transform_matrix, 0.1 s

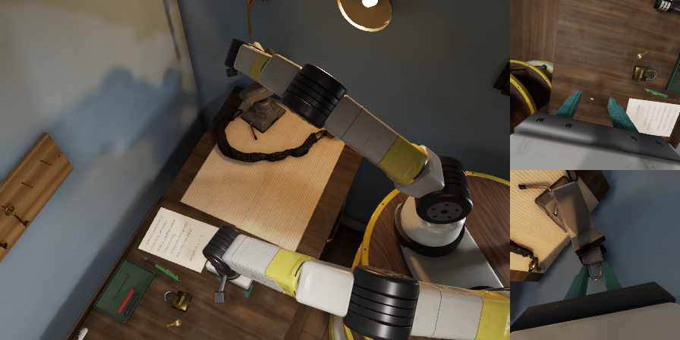R 265 -757 225, -53 -39 -75, 22 -92 32, 31. L 598 -168 142, 0 0 -100, 69 -72 0, 60. Camera 619 197 1313, -13 -49 -86, -94 33 -4
right matrix: 0.817 0.220 -0.533 0.265 -0.007 -0.920 -0.391 -0.757 -0.576 0.324 -0.750 0.225; gripper: 0.031
left matrix: 0.721 0.693 0.000 0.598 0.693 -0.721 -0.001 -0.168 -0.001 0.001 -1.000 0.142; gripper: 0.060

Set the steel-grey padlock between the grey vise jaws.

right matrix: 0.742 0.225 -0.632 0.273 -0.036 -0.927 -0.372 -0.757 -0.670 0.299 -0.680 0.210; gripper: 0.000
left matrix: 0.721 0.693 0.001 0.598 0.693 -0.721 -0.002 -0.168 -0.001 0.002 -1.000 0.142
